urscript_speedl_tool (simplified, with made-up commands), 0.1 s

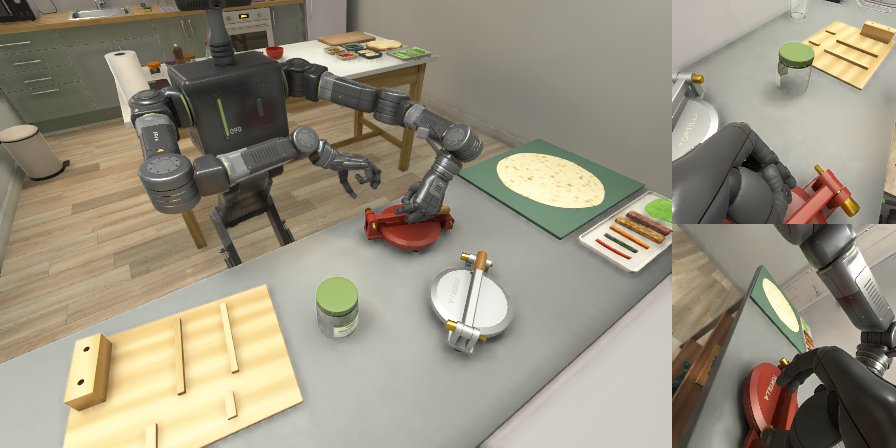R 71 524 710, 37 91 -17, 89 -29 36, 48, tips 15 16 125, 24 79 125, 7 78 125, -10 40 66, -21 39 60. L 157 529 613, -53 80 27, 18 -21 96, 0, tips 21 -44 80, 18 -46 124, 6 -44 74, -10 -40 66, -22 -38 60. Base. Camera 1593, -1 68 73, 100 1 0

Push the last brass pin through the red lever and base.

right: speedl(in_tool([0.025, 0.021, -0.118, 0.00, 0.00, 0.00]), a=5)
right: rq_move(123)
right: set_thumb([0.000, 0.000, 0.000])
right: set_index([0.000, 0.000, 0.000])
right: set_middle([0.000, 0.000, 0.000])
right: set_ring([0.000, 0.000, 0.000])
right: set_little([0.000, 0.000, 0.000])
left: speedl(in_tool([0.001, 0.044, -0.108, 0.00, 0.00, 0.00]), a=5)
left: rq_move(255)
left: set_thumb([0.000, 0.000, 0.000])
left: set_index([0.000, 0.000, 0.000])
left: set_middle([0.000, 0.000, 0.000])
left: set_ring([0.000, 0.000, 0.000])
left: set_little([0.000, 0.000, 0.000])
set_base([0.000, 0.000, 0.00])
